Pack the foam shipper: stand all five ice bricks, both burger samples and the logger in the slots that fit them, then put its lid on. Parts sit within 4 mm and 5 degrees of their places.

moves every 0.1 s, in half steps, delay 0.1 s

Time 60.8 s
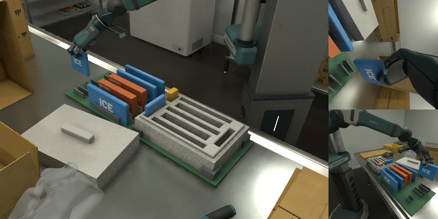C536 R424628518454581536438499422012t516534624i521561625m504562625e546555543

R582488482501494497500
R549498489
R518500496
hold
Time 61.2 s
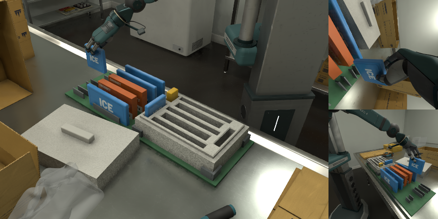C536 R436626515453581535440500420012t516534624i521561625m504562625e552545543

hold
B500500501
B503500506
B509500516
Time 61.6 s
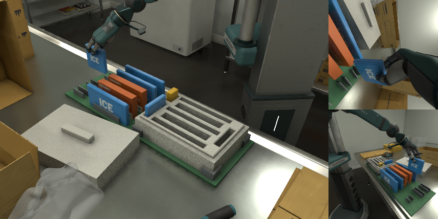C536 R436627515454581535440500420012t516534624i521561625m504562625e552545543

B517500526
R502498499 B524501534
B530501541
B535501548
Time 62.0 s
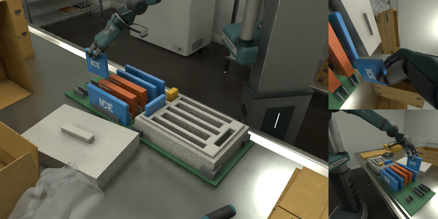C536 R440627500450581529451500413012t516534624i521561625m504562625e552545543

B539501555
R502500499 B543501565
B545502571
R501498497500500500500 B547502575
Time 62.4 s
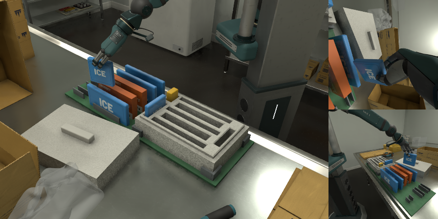C536 R449627483445582518469500405012t516534624i521561625m504562625e550545547

R501498497 B548502577
B547502577
B545502577
B542502572
